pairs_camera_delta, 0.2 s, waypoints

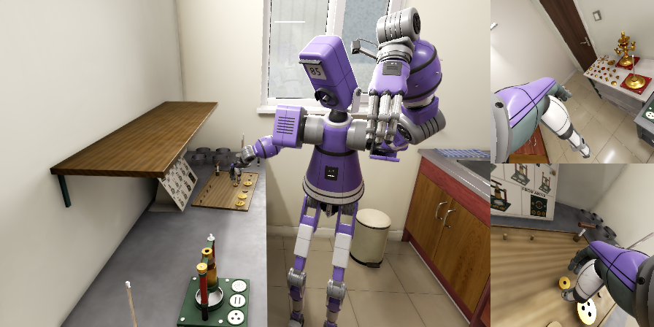R -55 95 1694, -2 92 39, -53 -34 77, 41, tips 15 19 124, 24 74 125, 6 75 125, -10 40 66. L 268 -71 605, -1 92 38, 39 -35 85, 96, tips 15 12 123, 21 -106 124, 4 -106 125, -13 -107 122. Base. Camera 783, 0 -93 -38

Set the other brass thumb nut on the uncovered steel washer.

R: position x=-1 y=+20 z=+9 grip=-1 thumb thumb_x=+0 thumb_y=-1 thumb_z=+0 index index_x=+0 index_y=-1 index_z=+0 middle middle_x=+1 middle_y=+0 middle_z=+0 ring ring_x=+0 ring_y=+0 ring_z=+0 | L: position x=+0 y=+1 z=+0 rotation rx=+0.0 ry=+0.0 rz=-0.1 | base forward=+0 left=+0 turn_left=+0.0
